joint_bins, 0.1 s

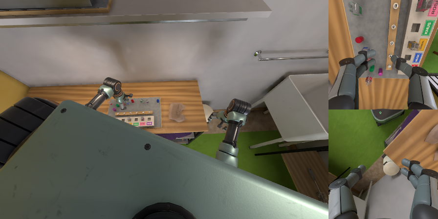R joints 7 -5 95 -5 -102 -72, 453 -206 163, 0 0 -100, 32 95 0, 80, tips 0 -49 146, 12 48 146, -12 48 146. L joints -9 36 92 37 -83 25, 370 438 116, 0 -1 -100, -91 -41 1, 33, tips 0 26 145, 12 -24 147, -12 -25 147. Torso joints 923. Base. Head 22 64. Camera 109 24 865, 40 16 -90, 37 -93 0

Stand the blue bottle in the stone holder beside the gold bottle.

128 128 128 128 128 128 162 128 128 128 128 128 128 128 128 128 141 125 112 126 128 119 68 128 128 128 128 128 128 128 128 128 128 128 128 128 128 128
